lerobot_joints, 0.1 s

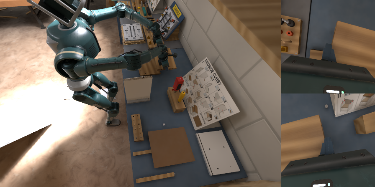R joints 97 8 -120 60 92 -58 58, 642 -78 937, 35 -5 -93, -6 -100 3, 0. L joints 89 26 -104 63 -97 60 -141, 656 186 934, 35 -1 -94, -4 -100 -1, 0. Torso joints 430. Base. Camera 317 -756 1712, 9 53 -85, 99 -15 1
{"right_j1.pos": 97.0, "right_j2.pos": 8.4, "right_j3.pos": -120.1, "right_j4.pos": 60.2, "right_j5.pos": 91.6, "right_j6.pos": -58.0, "right_j7.pos": 58.2, "right_grip.pos": 0, "left_j1.pos": 89.2, "left_j2.pos": 25.9, "left_j3.pos": -104.3, "left_j4.pos": 63.3, "left_j5.pos": -97.4, "left_j6.pos": 60.5, "left_j7.pos": -140.8, "left_grip.pos": 0, "t1.pos": 429.9, "forward.pos": 0.0, "left.pos": 0.0, "turn_left.pos": 0.0}

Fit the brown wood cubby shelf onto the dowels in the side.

{"right_j1.pos": 97.0, "right_j2.pos": 8.4, "right_j3.pos": -119.8, "right_j4.pos": 60.4, "right_j5.pos": 91.7, "right_j6.pos": -57.6, "right_j7.pos": 58.2, "right_grip.pos": 0, "left_j1.pos": 89.3, "left_j2.pos": 25.9, "left_j3.pos": -104.0, "left_j4.pos": 63.5, "left_j5.pos": -97.1, "left_j6.pos": 60.3, "left_j7.pos": -140.8, "left_grip.pos": 0, "t1.pos": 430.1, "forward.pos": -2.3, "left.pos": -0.8, "turn_left.pos": 0.0}
